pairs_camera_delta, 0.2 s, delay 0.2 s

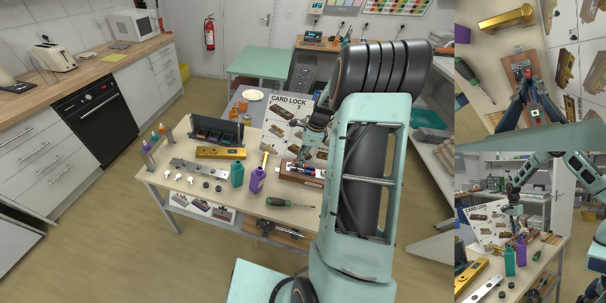R 329 32 770, 0 68 73, 31 -70 65, 12. Base. Camera 681, 0 -68 -73

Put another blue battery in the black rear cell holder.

position x=-1 y=+13 z=+14 rotation rx=-0.5 ry=+0.0 rz=+0.0 grip=-12 | base forward=+0 left=+0 turn_left=+0.0
